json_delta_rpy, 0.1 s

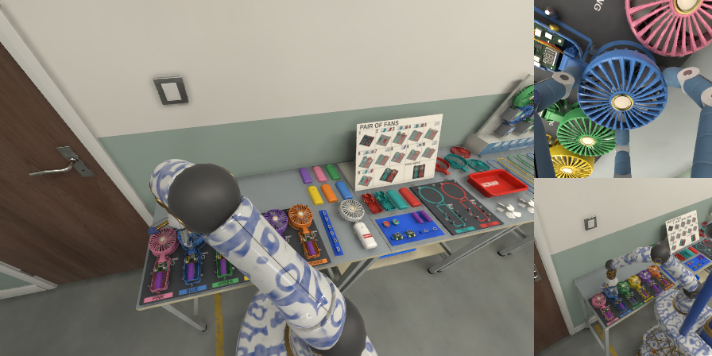R 455 325 64, 1 -1 -100, 100 1 1, 90, tips 0 -54 146, 45 26 146, -46 26 147. Base. Camera 41 135 730, 67 -14 -73, -20 -98 0

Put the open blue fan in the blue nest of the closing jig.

{"arm": {"position": {"x": -0.4, "y": 0.1, "z": -4.0}, "grip": 0.53}}
